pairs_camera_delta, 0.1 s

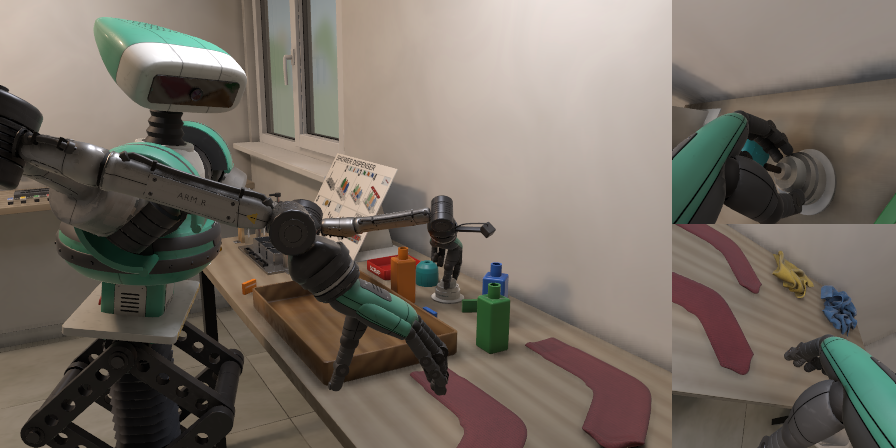R 59 184 734, 2 97 25, 100 -4 6, 96, tips 15 -12 123, 21 106 124, 4 106 125, -13 107 122, -28 104 102. L 276 136 1502, -5 95 31, -37 27 -89, 39, tips 15 -20 124, 24 -74 125, 7 -74 125, -10 -40 65, -21 -39 59. Base. Camera 556, -2 -97 -25

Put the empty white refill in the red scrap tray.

R: position x=+0 y=+0 z=+0 | L: position x=+0 y=+0 z=+0 grip=-7 thumb thumb_x=+0 thumb_y=-2 thumb_z=+0 index index_x=+0 index_y=+6 index_z=+0 middle middle_x=+0 middle_y=+3 middle_z=+0 ring ring_x=+0 ring_y=+0 ring_z=+1 little little_x=+0 little_y=+0 little_z=+1 | base forward=+0 left=+0 turn_left=+0.0
